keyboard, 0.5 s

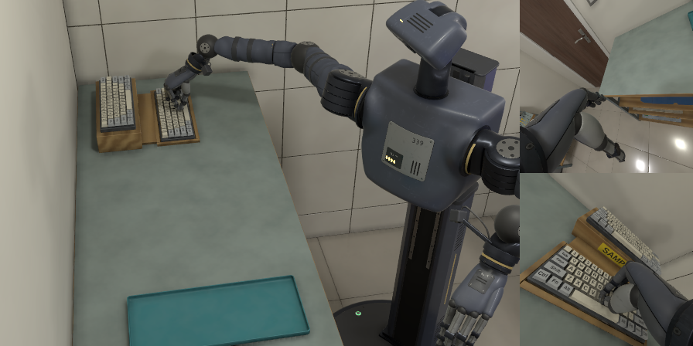R -251 1239 1978, 0 100 0, -98 0 -18, 0, tips 14 38 124, 17 50 125, 6 43 72, -9 40 64, -21 39 58. L 381 1061 922, 0 100 0, 68 0 74, 96, tips 15 12 123, 21 -106 124, 4 -106 125, -13 -107 122, -28 -104 102. Base. Camera 1284, 0 61 80, 100 -1 0

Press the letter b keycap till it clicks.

R> f19 index 0 -3 -1
